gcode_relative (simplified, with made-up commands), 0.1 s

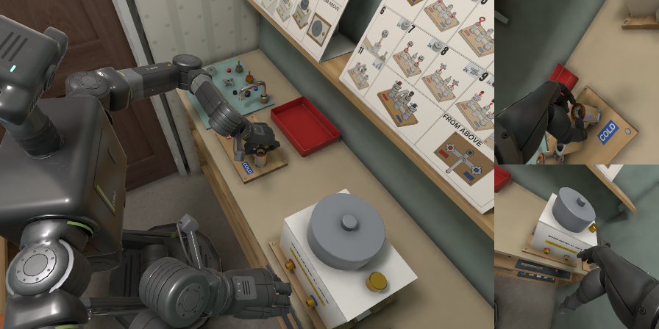R 363 -294 236, 0 0 -100, 100 0 0, 96, tips 15 -12 123, 21 106 124, 4 106 125, -13 107 122, -28 104 102. L 474 155 77, 0 18 -98, -100 -2 0, 20, tips 17 -22 107, 17 -69 108, 6 -44 68, -10 -41 60, -22 -41 54. Base. Camera 347 -406 834, 8 56 -82, 99 -17 -2

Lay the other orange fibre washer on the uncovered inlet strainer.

T2 G91 G1 X0.0 Y0.0 Z0.0 A0.0 B0.0 C0.0 S4.6
